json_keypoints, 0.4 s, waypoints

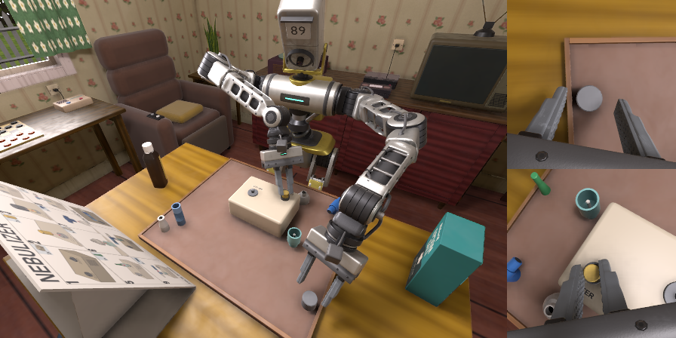R 475 124 113, 38 34 -86, 67 -75 0, 18. L 685 282 70, 47 -16 -87, -32 -95 0, 54. Base. Camera 951 299 584, -68 -40 -62, -49 87 -3
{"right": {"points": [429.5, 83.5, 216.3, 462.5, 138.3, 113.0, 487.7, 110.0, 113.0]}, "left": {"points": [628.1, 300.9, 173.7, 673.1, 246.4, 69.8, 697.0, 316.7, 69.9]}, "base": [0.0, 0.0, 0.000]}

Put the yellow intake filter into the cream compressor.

{"right": {"points": [429.8, 84.4, 215.8, 464.0, 136.6, 112.1, 485.1, 113.0, 112.0]}, "left": {"points": [628.2, 301.1, 173.5, 673.2, 246.6, 69.7, 697.1, 316.9, 69.7]}, "base": [-0.3, 0.1, 0.000]}
